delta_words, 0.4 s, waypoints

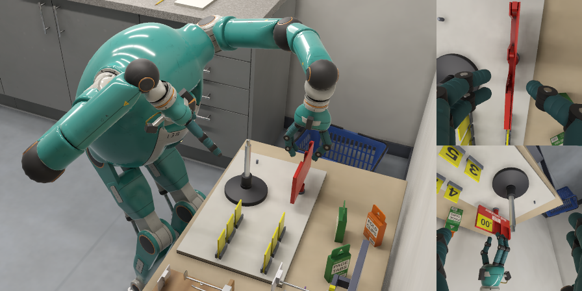R -37 728 1013, 51 82 27, -46 0 89, 126, tips 0 -76 145, 12 74 147, -12 75 146. L 230 836 1083, -7 100 2, 92 7 -39, 39, tips 0 28 146, 12 -28 146, -12 -28 147. Base. Camera 985, 0 60 80, 100 0 0

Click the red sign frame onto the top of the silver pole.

R right 0 tipaway 1t500500500i500499500m500500500 L right 2 down 53 tipaway 0 close 14t500492500i500508501m500508500 B500500500
